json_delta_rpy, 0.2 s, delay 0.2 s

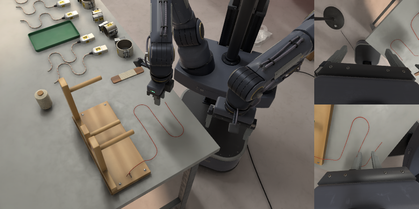R 420 -194 885, 0 -1 -100, -100 8 0, 26. L 495 62 946, 0 0 -100, 0 -100 0, 110. Camera 1002 17 1708, -55 -21 -81, -37 93 1

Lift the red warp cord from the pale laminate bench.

{"right": {"position": {"x": -1.7, "y": 26.4, "z": -27.1}, "rotation": {"roll": 0.4, "pitch": -0.1, "yaw": -11.0}}}
